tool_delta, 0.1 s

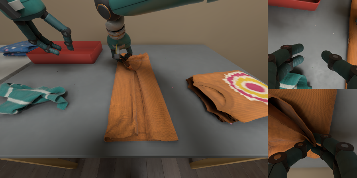R -54 208 426, 2 87 50, -100 3 0, 0, tips 0 -7 146, 12 5 147, -12 4 148. L -238 111 307, 12 94 31, 99 -13 2, 31, tips 0 25 145, 12 -23 147, -12 -23 147. Base. Head 0 45. Camera 1046, 0 71 71, 100 0 0

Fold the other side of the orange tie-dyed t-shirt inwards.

R502502503503499498500t500533477i500474484m500471482 Lt500500500i500500500m500499500 B500500500
